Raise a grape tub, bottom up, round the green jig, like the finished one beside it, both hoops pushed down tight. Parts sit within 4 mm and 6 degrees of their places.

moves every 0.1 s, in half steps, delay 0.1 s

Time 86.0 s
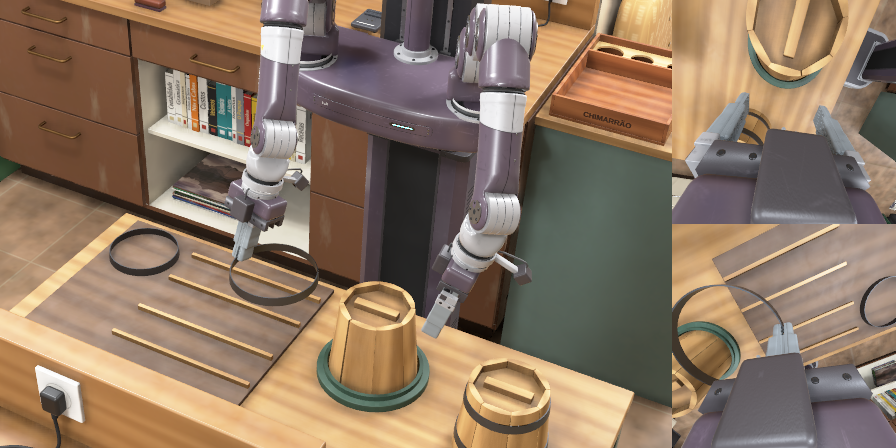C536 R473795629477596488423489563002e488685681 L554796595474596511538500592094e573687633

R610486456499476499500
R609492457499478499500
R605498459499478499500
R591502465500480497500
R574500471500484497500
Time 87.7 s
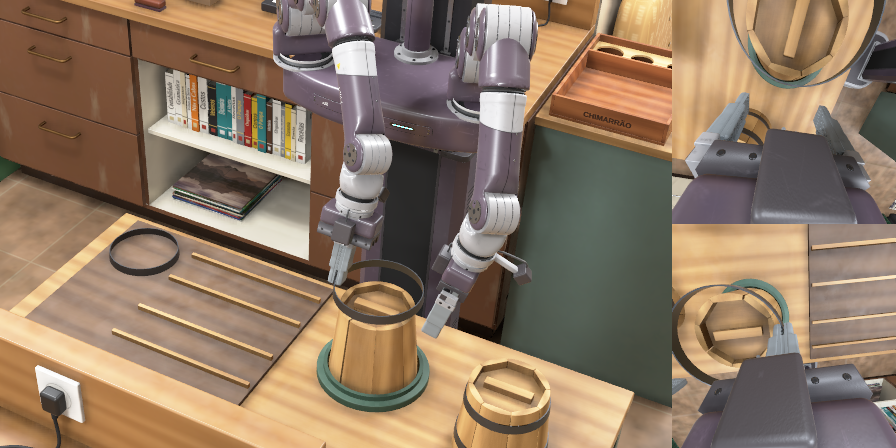C536 R511794613482597481408490538002e510694676 L553796595474596511538500592094e572687633

R497496503
hold
hold
R497512503 L490508507
R494526503499500501500 L481520512500502500500
R494534503 L474528513
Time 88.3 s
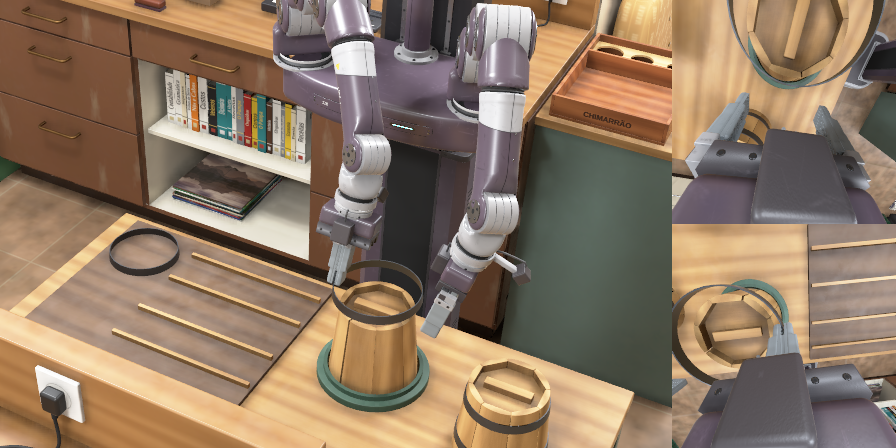C536 R510796613482597482408490538002e510695675 L552797596474596511538500592094e571688633

R494534503 L471530514499500499500
R494528503 L476524513499500499500
R496522504 L483516512
R499510504 L486506509
R497502506 L485500508
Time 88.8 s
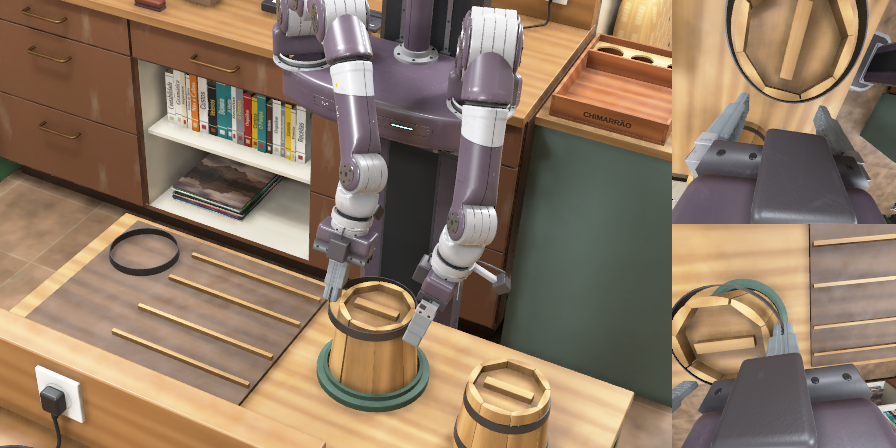C536 R509804613481596481408489538002e510700674 L546804598475596511539500592094e567691632

R496498504 L487496507
R494496503 L487496507
R496496504
hold
hold
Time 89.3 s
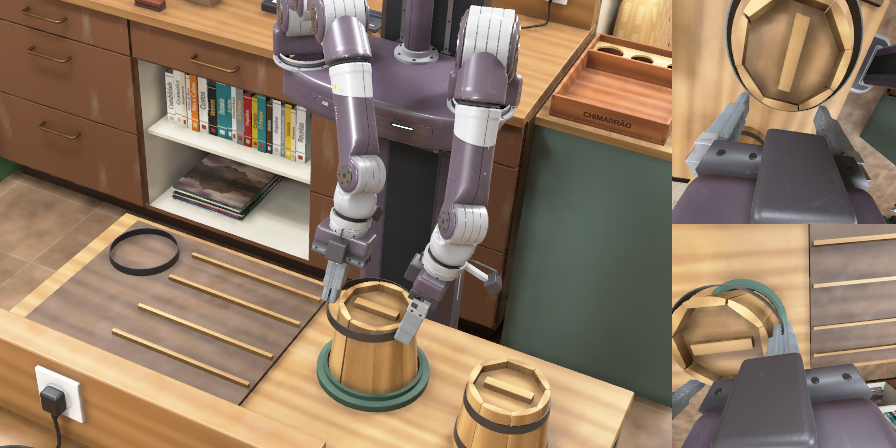C536 R509804613481596481408490538002e510700674 L543804599475596511539500592094e565691632

L499498504
L496498504
L493498504
L492498506
hold
